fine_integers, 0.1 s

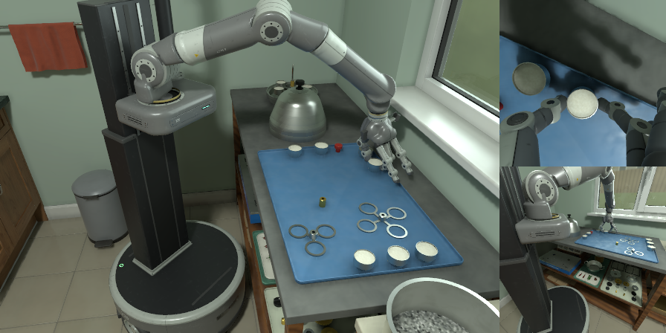R 649 423 822, 7 15 -99, 92 -39 1, 47, tips 0 -37 176, 30 119 161, 0 33 178, -30 119 161. Base. Camera 980 -709 1508, -52 66 -54, 79 61 -2
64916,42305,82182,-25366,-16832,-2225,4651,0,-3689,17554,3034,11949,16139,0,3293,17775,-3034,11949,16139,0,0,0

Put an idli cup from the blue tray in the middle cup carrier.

64858,42199,83060,-25365,-16830,-2225,3151,0,-2755,17389,3034,11149,16739,0,1824,17421,-3034,11149,16739,-4,0,-5
